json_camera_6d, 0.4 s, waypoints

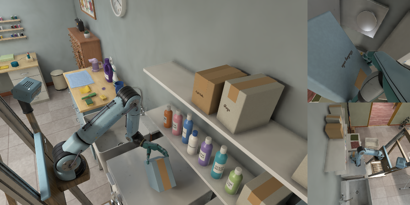R 25 369 1236, 33 79 -52, 93 -18 32, 96, tips 15 -18 120, 22 111 120, 5 110 124, -11 110 121, -28 105 101. Camera 1247, 0 -82 -57
{"arm": {"position": [0.025, 0.369, 1.236], "rotation": [-0.158, 0.591, 0.791, 0.931, -0.178, 0.320], "gripper": 0.096, "thumb": [0.015, -0.018, 0.120], "index": [0.022, 0.111, 0.120], "middle": [0.005, 0.110, 0.124], "ring": [-0.011, 0.110, 0.121], "little": [-0.028, 0.105, 0.101]}}

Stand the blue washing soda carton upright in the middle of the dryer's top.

{"arm": {"position": [-0.001, 0.354, 1.291], "rotation": [-0.079, 0.742, 0.666, 0.934, -0.179, 0.310], "gripper": 0.096, "thumb": [0.009, 0.000, 0.123], "index": [0.022, 0.102, 0.123], "middle": [0.004, 0.096, 0.126], "ring": [-0.011, 0.103, 0.123], "little": [-0.028, 0.105, 0.102]}}
